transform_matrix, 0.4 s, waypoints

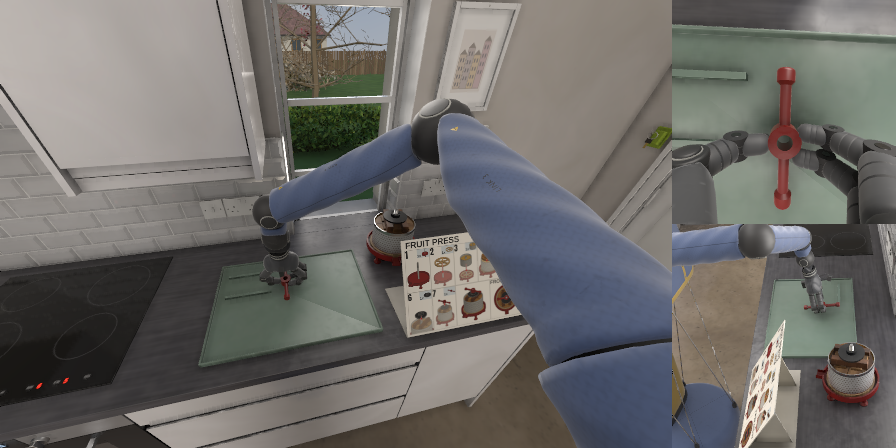R 747 173 943, 23 4 -97, 17 -99 0, 25, tips 0 -26 158, 15 23 160, -15 20 159. Base. Camera 147 -2 1626, 81 -1 -58, -1 -100 0
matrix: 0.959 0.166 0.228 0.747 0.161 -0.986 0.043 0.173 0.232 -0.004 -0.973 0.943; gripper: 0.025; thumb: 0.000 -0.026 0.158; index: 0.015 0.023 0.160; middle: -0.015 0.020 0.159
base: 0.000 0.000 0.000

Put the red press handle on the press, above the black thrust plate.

matrix: 0.957 0.181 0.228 0.759 0.175 -0.983 0.044 0.081 0.232 -0.002 -0.973 0.980; gripper: 0.010; thumb: 0.000 -0.009 0.150; index: 0.015 0.007 0.153; middle: -0.015 0.006 0.153
